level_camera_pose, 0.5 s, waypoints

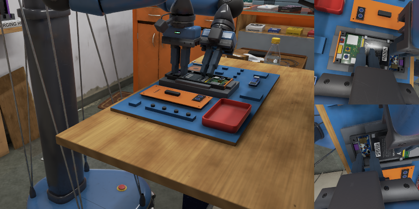R 69 244 804, 0 100 0, 87 0 -50, 17. L 145 243 789, -34 74 -58, -86 0 51, 9. Base. Camera 296, 1 40 92, 100 -2 0
R517561451500600500587500450017 L536561447466574442414500551009 B500500500

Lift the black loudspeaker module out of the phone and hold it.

R517559450500600500587500450011 L536559448466574442414500550010
